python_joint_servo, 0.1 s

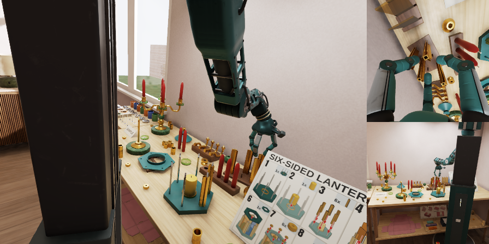R joints -43 36 56 -37 -77 -110, 500 308 176, -1 -1 -100, -92 39 0, 42, tips 0 -29 152, 25 15 152, -26 15 152. Torso joints 836. Base. Camera -31 -346 544, 24 91 -33, 97 -23 9
arm.servo_j([-0.759, 0.624, 0.979, -0.653, -1.345, -1.923])
arm.gripper.move(0.042)
arm.move_thumb(0.000, -0.029, 0.152)
arm.move_index(0.025, 0.015, 0.152)
arm.move_middle(-0.026, 0.015, 0.152)
torso.move(0.836)
base.move(0.000, 0.000, 0.000)

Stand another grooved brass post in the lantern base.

arm.servo_j([-0.757, 0.617, 0.982, -0.653, -1.334, -1.915])
arm.move_thumb(0.000, -0.028, 0.152)
base.move(0.000, 0.000, 0.001)
